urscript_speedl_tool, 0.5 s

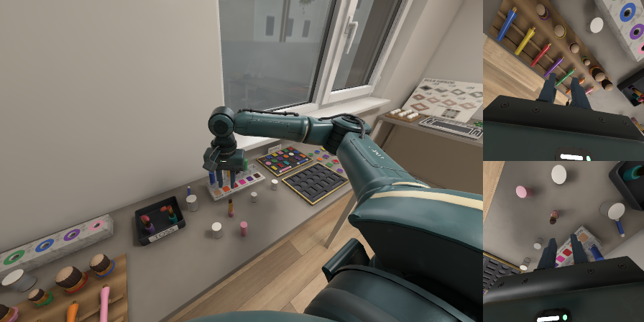R -47 356 381, 0 100 1, -100 0 9, 27. L -447 311 46, 0 100 1, 44 -1 90, 30. Base. Camera 473, 0 57 82, 100 0 0

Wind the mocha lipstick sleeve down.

speedl(in_tool([0.060, -0.022, 0.006, -0.01, -0.01, -0.95]), a=5) # right
rq_move(192) # right
speedl(in_tool([0.000, 0.000, 0.000, 0.00, 0.00, 0.00]), a=5) # left
rq_move(186) # left
set_base([0.000, 0.000, 0.000])
